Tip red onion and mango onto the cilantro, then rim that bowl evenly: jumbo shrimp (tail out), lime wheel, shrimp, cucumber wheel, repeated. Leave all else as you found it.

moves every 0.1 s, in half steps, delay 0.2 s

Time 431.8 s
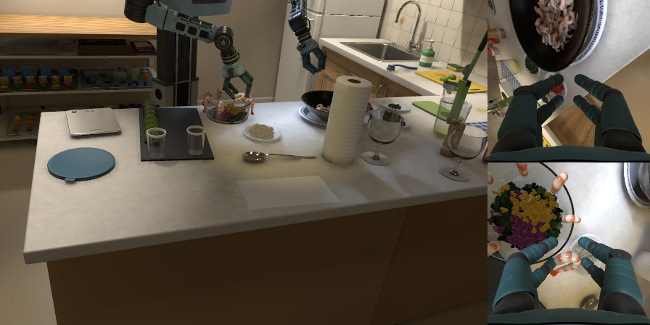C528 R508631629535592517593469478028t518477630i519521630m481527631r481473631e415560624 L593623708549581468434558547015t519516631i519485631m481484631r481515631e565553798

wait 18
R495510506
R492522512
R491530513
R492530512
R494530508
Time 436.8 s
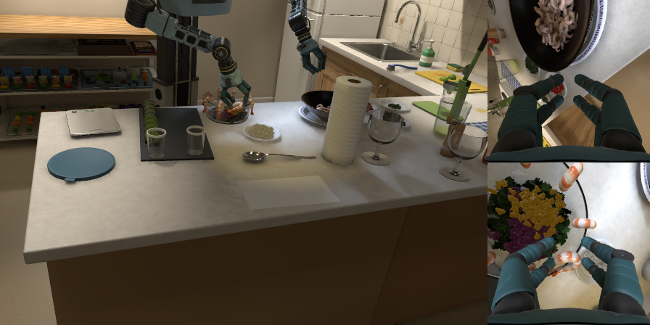C528 R507641632535592517593469478043t518469631i519529631m481530631r481470631e415564625 L593623708549581468434558547015t519516631i519485631m481484631r481515631e565553798

hold
R497496501i500501500
R492486498
R488474496
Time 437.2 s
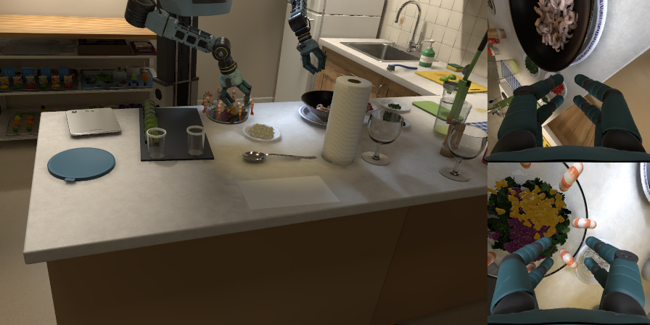C528 R507641632535592517593469478049t518467631i519532631m481533631r481467631e415564625 L593623708549581468434558547015t519516631i519485631m481484631r481515631e565553798

R485466495
R484468496
R489478499
R494488499
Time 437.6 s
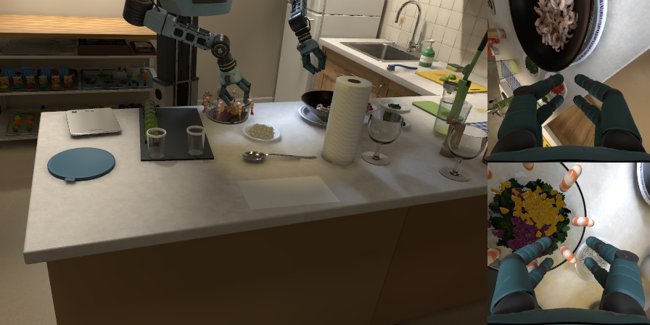C528 R505637631535592517593469478049t518467631i519533631m481533631r481467631e413562625 L593623708549581468434558547015t519516631i519485631m481484631r481515631e565553798

hold
hold
hold
R497498501500498500500t500501500i500499500m500499500r500501500
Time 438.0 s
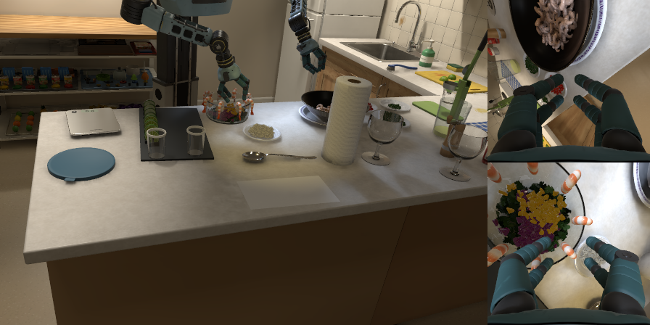C528 R504635631535592517593469478049t518467631i519533631m481533631r481467631e412562625 L593623708549581468434558547015t519516631i519485631m481484631r481515631e565553798

R490494493499484502500t500512500i500488500m500488500r500512500
R478490482497468505500
R453488459494444508500t500512500i500488500m500488500r500512500
R427490435490428511500t500501500i500497500m500497500r500503500e494478495
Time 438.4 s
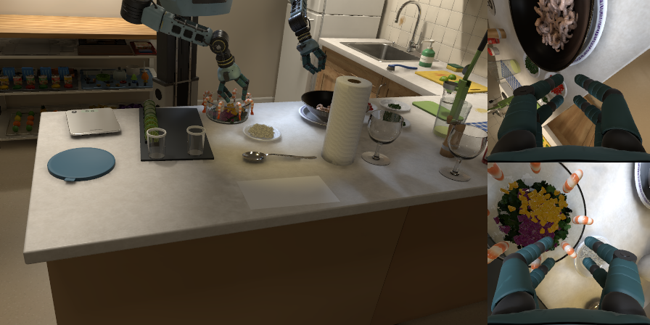C528 R503635630533593519594470485033t518476631i519525631m481525631r481475631e412561624 L593623708549581468434558547015t519516631i519485631m481484631r481515631e565553798

R406494415488418512500t500504499i500494499m500494499r500505499
R392498406488416512500t500505500i500495500m500495500r500505500
R389502405487416509500t500505500i500495500m500495500
R387504404485418508500t500499500i500499500m500499500r500501500
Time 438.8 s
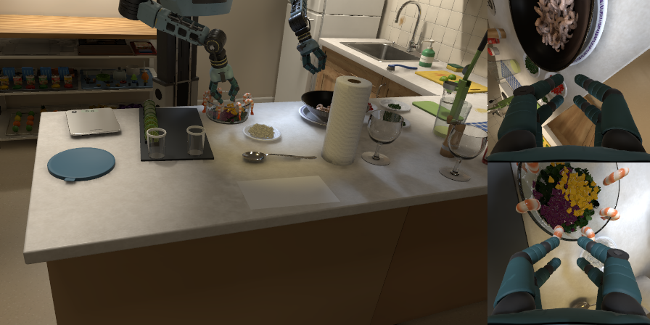C528 R490634618517596524593476528020t518482631i519518631m481518631r481481631e409558624 L593623708549581468434558547015t519516631i519485631m481484631r481515631e565553798

R387506404484420505500t500503499i500494499m500494499r500505499
R387508404482422505500t500501500i500499500m500499500r500501500
R387512404483422503500t500504500i500496499m500496499r500504499e473488505
R387514404484420501500t500503500i500497499m500497499r500504499e476488504
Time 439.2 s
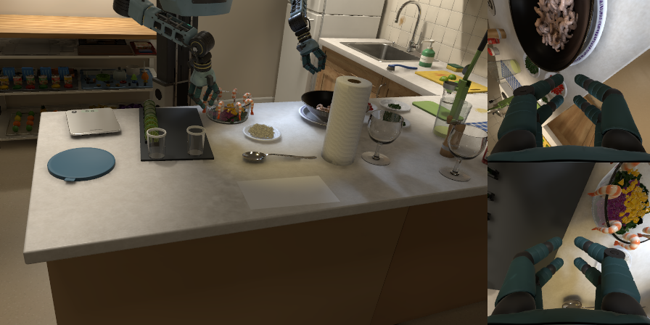C528 R471635601504598521570483569013t518485630i519514631m481514631r481485630e405556624 L593623708549581468434558547015t519516631i519485631m481484631r481515631e565553798

R385518403483420498500t500499500i500501500m500501500r500500501e476490504
R387522404482418496500m500502501
R388526406481416493500i500503501
R394532412481414493500r500499500
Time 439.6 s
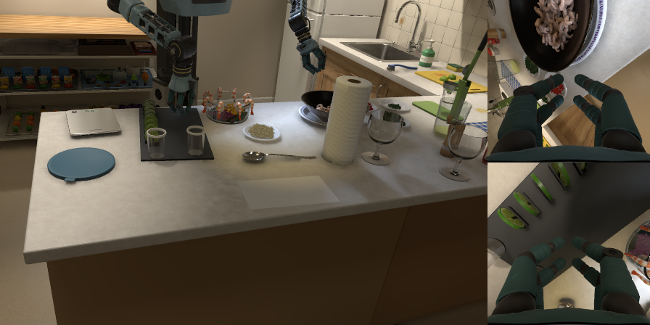C528 R453638585498599512532489594012t518485631i519513630m481514630r481486631e400554625 L593623708549581468434558547015t519516631i519485631m481484631r481515631e565553798

R416532431484424492500
R443530454487438494500
R468522475491460496500
R485512490495478497500
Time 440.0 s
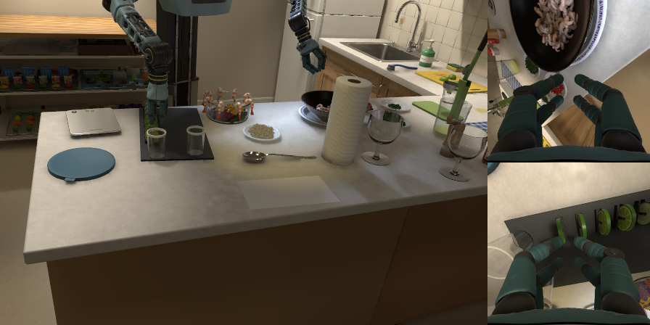C528 R438643572499600503487497599014t518484631i519515631m481515631r481485631e397556626 L593623708549581468434558547015t519516631i519485631m481484631r481515631e565553798

R492506498
hold
hold
R499498502
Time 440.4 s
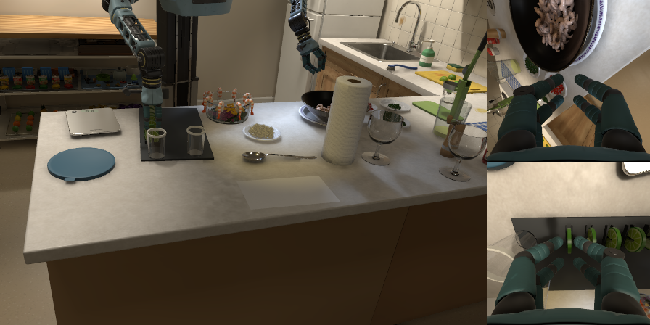C528 R436645570500600501477499597014t518484631i519515631m481515631r481485631e396556627 L593623708549581468434558547015t519516631i519485631m481484631r481515631e565553798

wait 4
R500498504
hold
hold
hold
R500514504
R500528504497500501500
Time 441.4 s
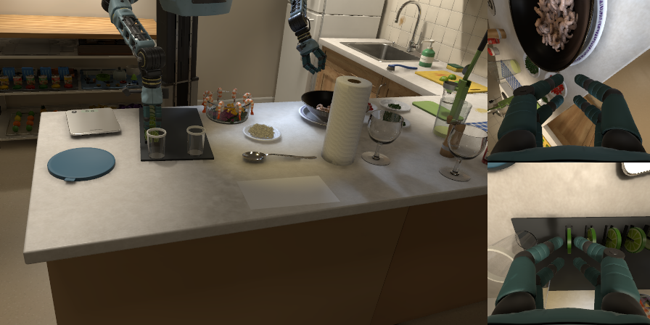C528 R436645570500600501478499597014t518484631i519515631m481515631r481485631e396556627 L593623708549581468434558547015t519516631i519485631m481484631r481515631e565553798

R500540504
R498540504
R498528504
hold
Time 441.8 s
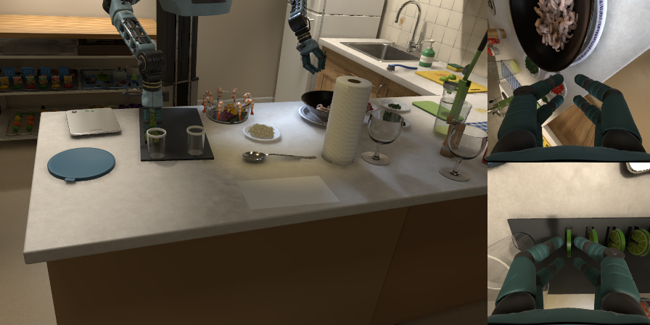C528 R436650571500600500478500597014t518484631i519515631m481515631r481485631e398559627 L593623708549581468434558547015t519516631i519485631m481484631r481515631e565553798

hold
hold
Rt500504500i500495500m500495500r500505500
hold
Rt500504500i500495500m500495500r500505500
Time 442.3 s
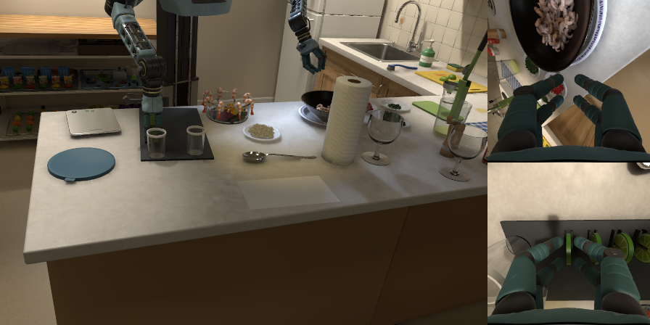C528 R436652571500600500478500597014t518485631i519515631m481515631r481485631e399560627 L593623708549581468434558547015t519516631i519485631m481484631r481515631e565553798

Rt500504500i500495500m500495500r500505500
Rt500504500i500495500m500495500r500505500
Rt500502500i500497500m500499500r500500499
Rt500502499i500496498m500495498r500505498
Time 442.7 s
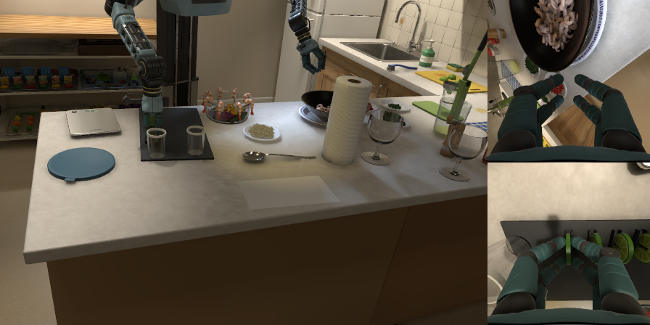C528 R436652571500600500478500597004t518489631i519510631m481510632r481490631e399560627 L593623708549581468434558547015t519516631i519485631m481484631r481515631e565553798

Rm500495497
R501498503
R501488503
R500474504500498500500
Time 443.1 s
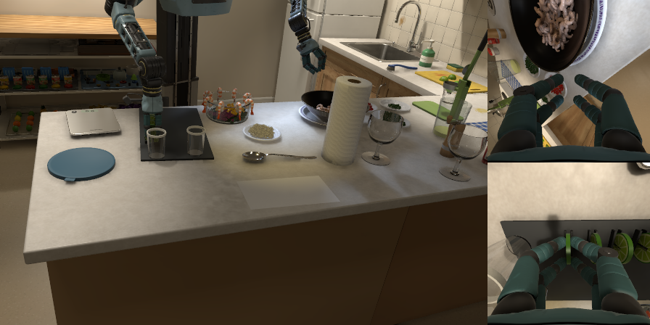C528 R436652571500600500478500597003t518490631i519509631m481509631r481491631e399560627 L593623708549581468434558547015t519516631i519485631m481484631r481515631e565553798

R505452509500496500500
R513434522499492502500
R536424549498486504500
R559426579500480504500
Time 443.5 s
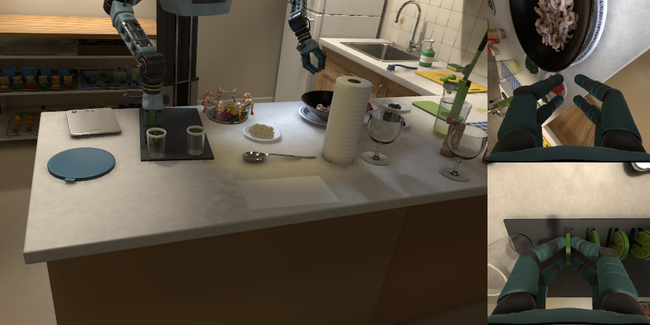C528 R437648571500600500476500597003t518490631i519509631m481509631r481491631e396557627 L593623708549581468434558547015t519516631i519485631m481484631r481515631e565553798

R579436602499478506500e487472500
R588448615499476506500
R593458620499478506500
R595468623500478504500
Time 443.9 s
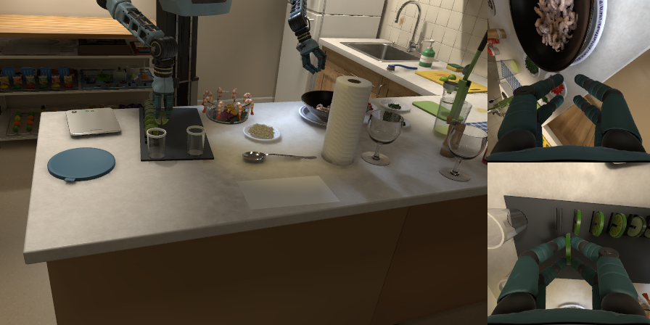C528 R446636584497600498466501594003t518490631i519509631m481509631r481491631e391551628 L593623708549581468434558547015t519516631i519485631m481484631r481515631e565553798

R595474623500478504500
R594480625500478504500
R594482625498480504500
R596486626498480504500e583516481
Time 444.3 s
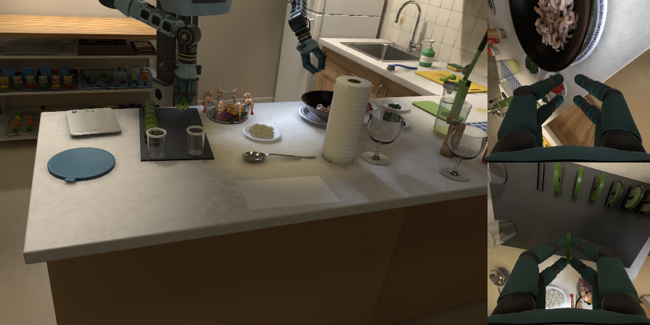C528 R462631603494600496454501589003t518490631i519509631m481509631r481491631e396552626 L593623708549581468434558547015t519516631i519485631m481484631r481515631e565553798

R597488624498480504500
R595492623498480504500
R595494623498480504500
R594496625498480504500
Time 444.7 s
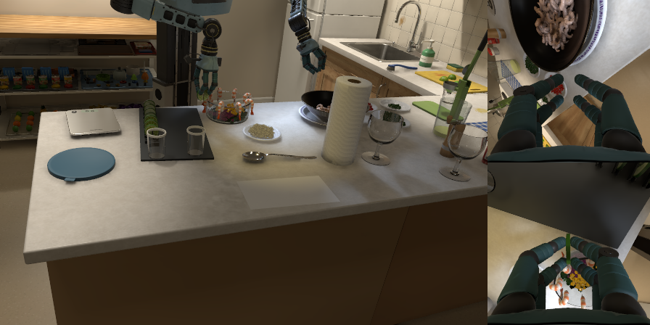C528 R478628624492599494444501583003t518490631i519509631m481509631r481491631e411555623 L593623708549581469434558547015t519516631i519485631m481484631r481515631e565553798

R594498625498478504500
R593502624498478504500e634520526
R592508621496476504500
R589512618496476504500
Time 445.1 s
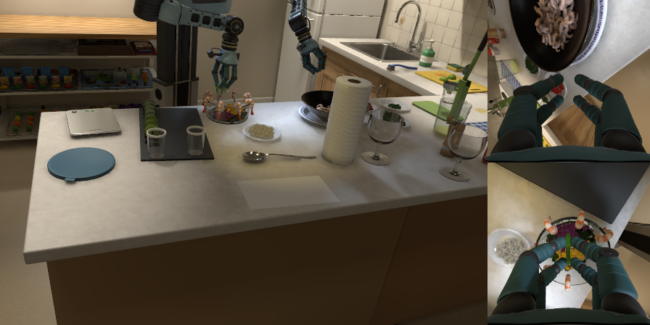C528 R495628645490599491435500576003t518490631i519509631m481509631r481491631e432560625 L593623708549581469434558547015t519516631i519485631m481484631r481515631e565553798

R574518599496478503500
R554522576497480501500
R531520545498486499500
R513512522
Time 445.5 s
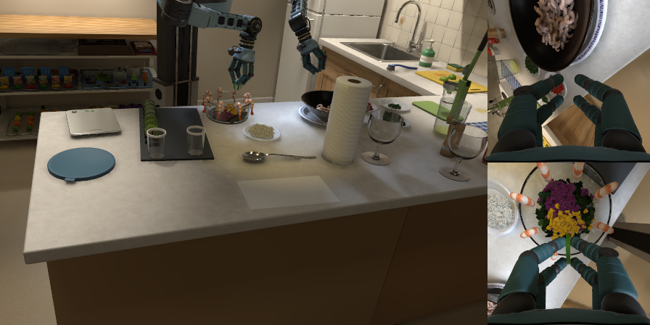C528 R509630663488598487425500566003t518490631i519509631m481509631r481491631e451563633 L593623709549581468434558547015t519516631i519485631m481484631r481515631e565552798

hold
hold
R498500499
hold
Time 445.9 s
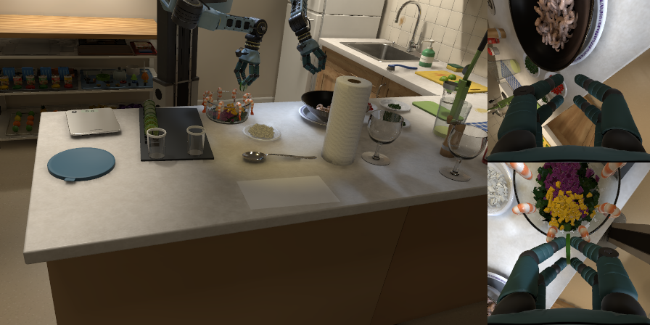C528 R512632667489598486422500563003t518490631i519509631m481509631r481491631e454564636 L593623708549581468434558547015t519516631i519485631m481484631r481515631e565552798

hold
hold
hold
hold
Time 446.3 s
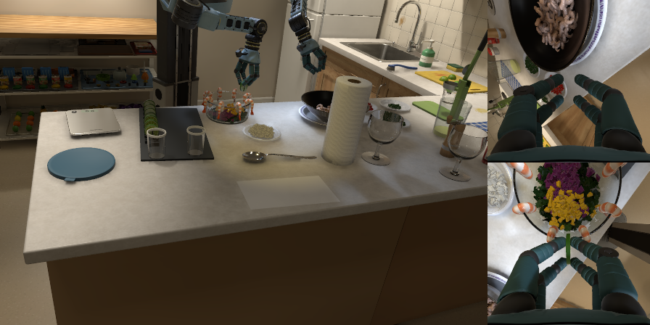C528 R513633667489598486422500563003t518490631i519509631m481509631r481491631e454564636 L593623709549581468434558547015t519516631i519485631m481484631r481515631e565552798

R494500499
R493500496
hold
hold
hold
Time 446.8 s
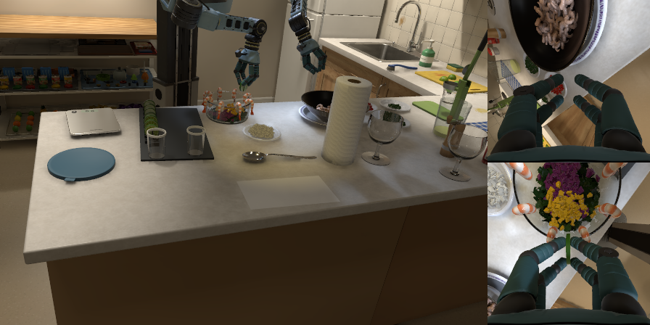C528 R512633667489598486422500563003t518490631i519509631m481509631r481491631e454564635 L593623709549581468434558547015t519516631i519485631m481484631r481515631e565552798

R498506499
R497516496499500502500
R496522496m500496499
R496522496
R496524496
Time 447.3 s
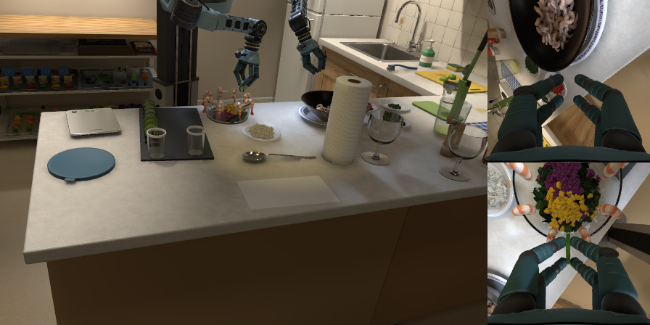C528 R512634667489598486422500563003t518490631i519509631m481509631r481491631e454565636 L593623709549581468434558547015t519516631i519485631m481484631r481515631e565552798

R494526495
R492530494
R492530494
R493522496
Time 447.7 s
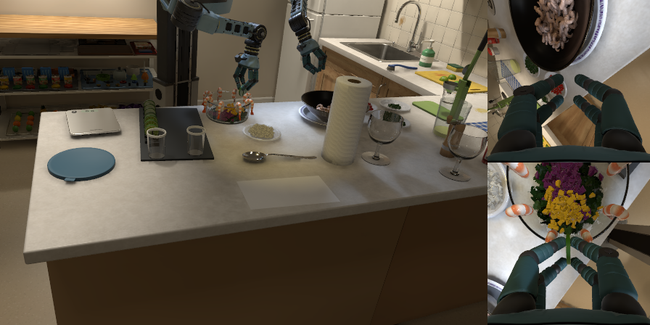C528 R512639666488598486422500563003t518490631i519509631m481509631r481491631e453567636 L593623709549581468434558547015t519516631i519485631m481484631r481515631e565552798

hold
hold
hold
Ri500498499m500497499r500503498
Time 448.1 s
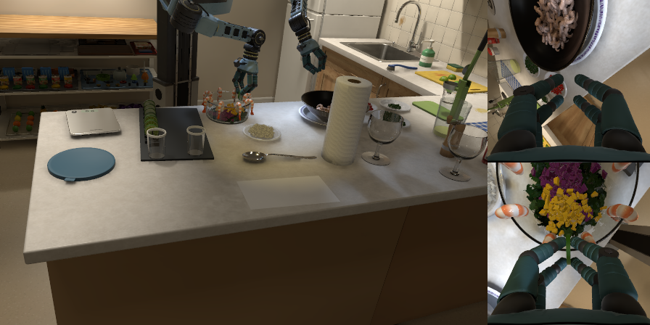C528 R511642666489598486422500563003t518490631i519509631m481509631r481491631e453568637 L593623709549581468434558547015t519516631i519485631m481484631r481515631e565552798

Rt500501500i500499500m500499500r500501500
Rt500499500i500501500m500501500r500499500
Rt500496500i500503500m500503500r500497500
Rt500495500i500504500m500505500r500495500
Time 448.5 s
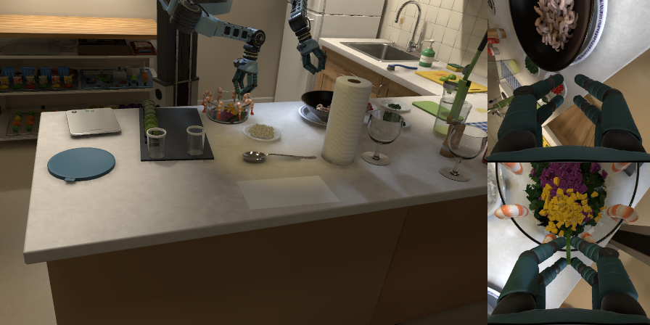C528 R511642665489598486422500563004t518490631i519510631m481510632r481490631e453568637 L593623709549581468434558547015t519516631i519485631m481484631r481515631e565552798

Rt500497500r500496500
Ri500503500r500497500
hold
R497496501
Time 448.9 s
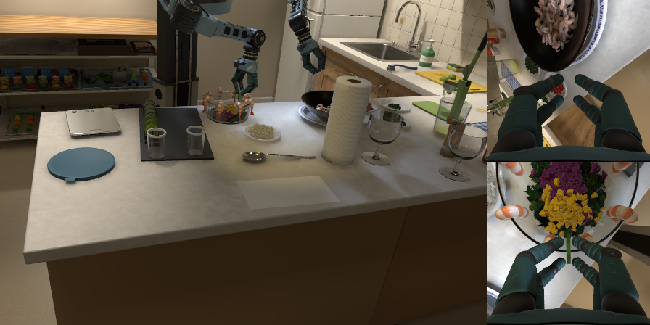C528 R511642665488598486422500563012t518485631i519513631m481514632r481486631e453568637 L593623708549581468434558547015t519516631i519485631m481484631r481515631e565552798

R499480502i500501500
R501462503501504498500m500500499
R495456497501526498500
R483462485501552498500
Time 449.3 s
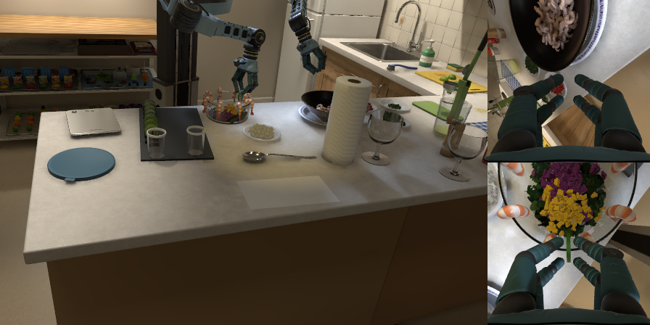C528 R512639666489598486422500563013t518485631i519515631m481515632r481485631e453567636 L593623709549581468434558547015t519516631i519485631m481484631r481515631e565552798

R466474465504578497500
R448484447504594497500e436498466
R434492430502602496500
R424496420502606496500
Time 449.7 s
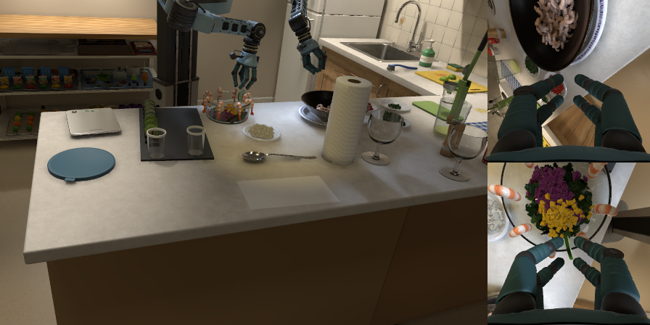C528 R508634661486599492451500587013t518485631i519515631m481515631r481485631e447566632 L593623709549581468434558547015t519516631i519485631m481484631r481515631e565552798

R418498413500606496500
R413500410500606496500
R410500406498606495500
R408502405498606495500
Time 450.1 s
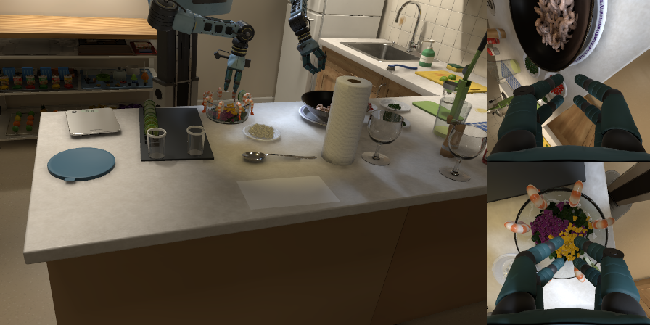C528 R495634647487599501510500599013t518485631i519515631m481515631r481485631e429566626 L593623708549581468434558547015t519516631i519485631m481484631r481515631e565552798

R408504403497606496500
R408506403497606496500
R406506402496606498500
R406506402496606498500e411468512
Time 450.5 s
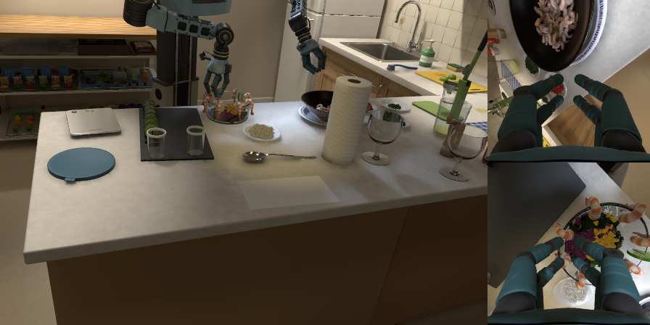C528 R480635631493600507566500575013t518485631i519515631m481515631r481485631e409563625 L593623708549581468434558547015t519516631i519485631m481484631r481515631e565553798

R406506402496606500500e422462513
R408510403496606500500e432466515
R409510404494606499500
R410512406494606499500
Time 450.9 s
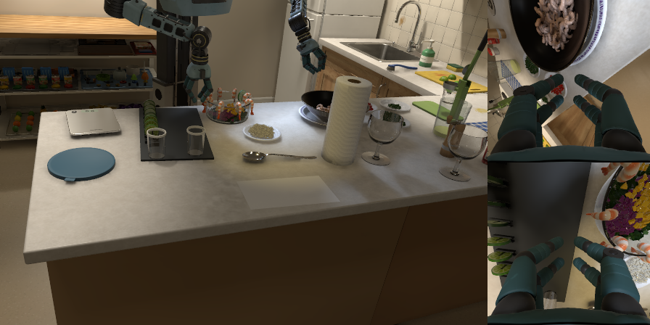C528 R464636614498600508597500522013t518485631i519515631m481515631r481485631e394557628 L593623708549581468434558547015t519516631i519485631m481484631r481515631e565553798

R410512406493606501500
R411514409495606502500
R416514414494606504500
R420518418496606504500
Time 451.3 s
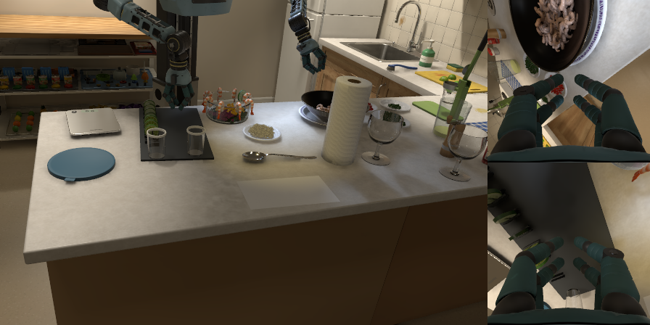C528 R450638598502600504592500461013t518485631i519515631m481515631r481485631e387554630 L593623708549581468434558547015t519516631i519485631m481484631r481515631e565552798

R428520424496604504500
R436522435496602504500
R454522453496586504500
R471520472496568503500
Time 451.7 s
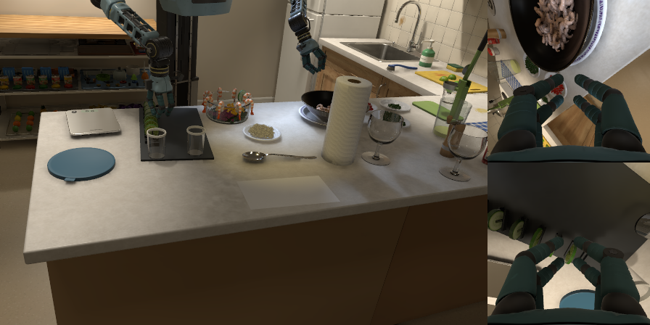C528 R437642585502600502553500415013t518485631i519515631m481515631r481485631e385554631 L593623708549581468434558547015t519516631i519485631m481484631r481515631e565552798

R486514488499542502500
R493506496499524502500
hold
hold
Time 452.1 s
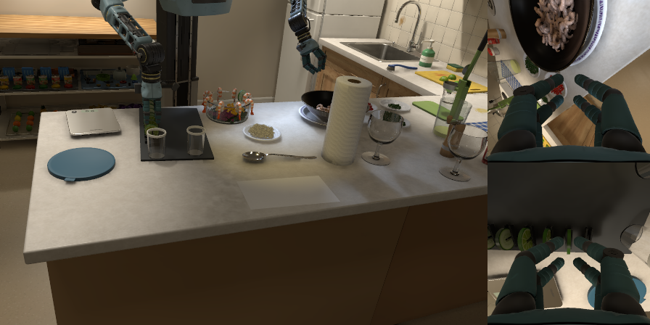C528 R433645581501600501524500403013t518485631i519515631m481515631r481485631e386555631 L593623708549581468434558547015t519516631i519485631m481484631r481515631e565552798

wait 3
R501498503
R503498504
hold
hold
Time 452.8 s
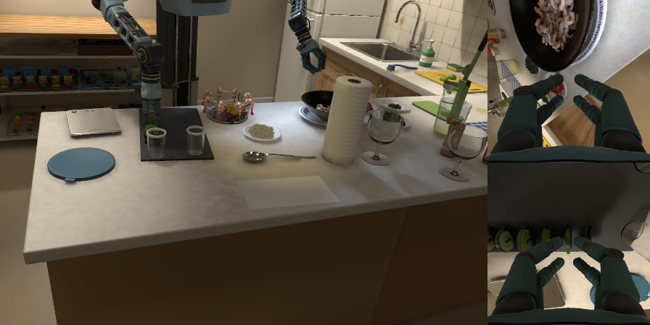C528 R433645581500600500523500403013t518485631i519515631m481515631r481485631e386555631 L593623708549581468434558547015t519516631i519485631m481484631r481515631e565552798

hold
R498514504
R497530505
R497542505
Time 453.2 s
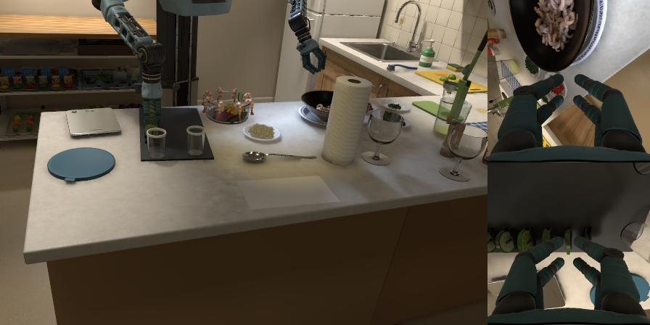C528 R434645581500600500523500403013t518485631i519515631m481515631r481485631e387555631 L593623708549581468434558547015t519516631i519485631m481484631r481515631e565552798

R498542504
R499528502
hold
hold
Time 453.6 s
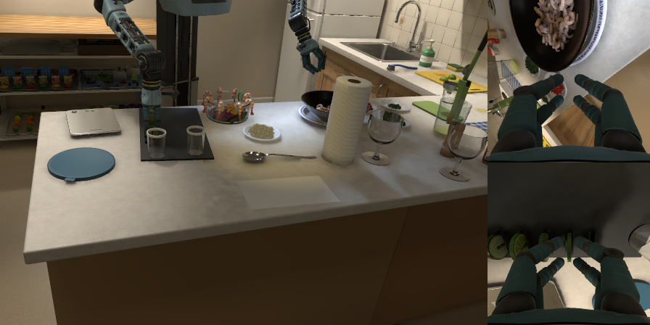C528 R434652581500600500523500403013t518485631i519515631m481515631r481485631e389558630 L593623708549581468434558547015t519516631i519485631m481484631r481515631e565552798

R498500504
hold
hold
Rt500505500i500494500m500496500r500505500
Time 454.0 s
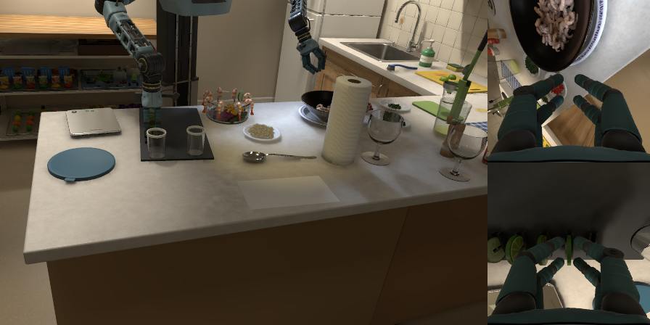C528 R434652581500600500523500403013t518485631i519515631m481515631r481485631e389559630 L593623708549581468434558547015t519516631i519485631m481484631r481515631e565552798

hold
Rt500505500i500494500m500496500r500506500
Rt500505500i500494500m500496500r500506500
R499498502t500501500i500499500m500496501r500506500
Rt500502499i500496498m500498499r500503499
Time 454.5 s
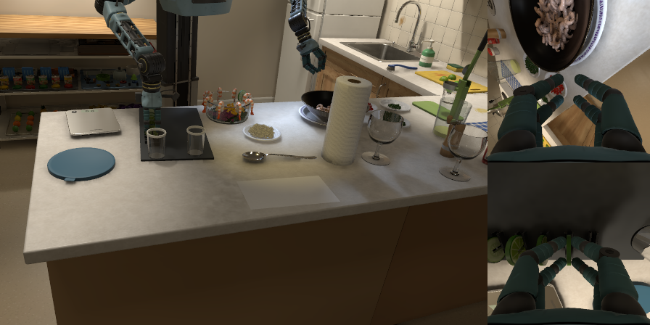C528 R434652581500600500523500403004t518490631i519510632m481511631r481490631e389559630 L593623708549581468434558547015t519516631i519485631m481484631r481515631e565552798

Rt500503498i500494497m500496498r500504497
hold
R499492502r500504498
R499482502
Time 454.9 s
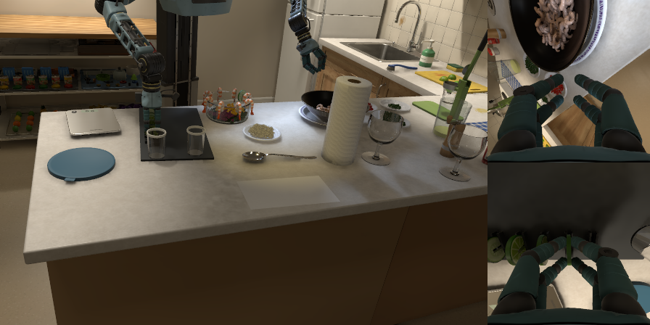C528 R434652581500600500523500403002t518491631i519509631m481510631r481492631e389559630 L593623708549581468434558547015t519516631i519485631m481484631r481515631e565552798

R507466499498502499500
R524454492498504499500
R556444486499510497500e525492486
R591438483502516496500
